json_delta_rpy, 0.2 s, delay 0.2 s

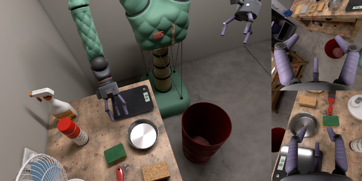R 663 -369 1020, 76 9 -64, 46 -77 44, 65. L 555 193 1179, 63 -58 -51, -72 -69 -10, 102. Camera 1074 -251 1728, -59 -2 -81, 21 96 -17

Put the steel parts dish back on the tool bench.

{"done": true}
